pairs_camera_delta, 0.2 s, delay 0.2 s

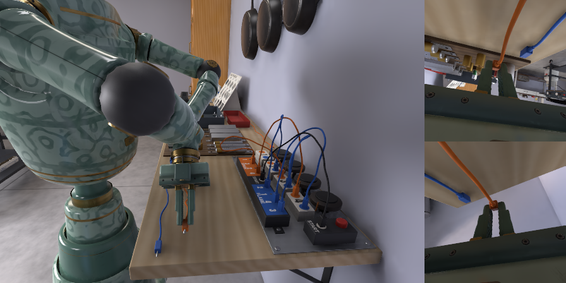R -58 168 504, 4 92 -40, 100 -7 -5, 12. L -106 30 899, -10 38 92, -99 3 -11, 12. Base. Camera 1214, 3 -94 -34

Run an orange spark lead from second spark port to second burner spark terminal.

R: position x=+33 y=-32 z=+19 rotation rx=+12.4 ry=+12.5 rz=-4.3 grip=-12 | L: position x=+26 y=-28 z=-3 rotation rx=-8.9 ry=-0.8 rz=-2.9 grip=-12 | base forward=+0 left=+0 turn_left=+0.0
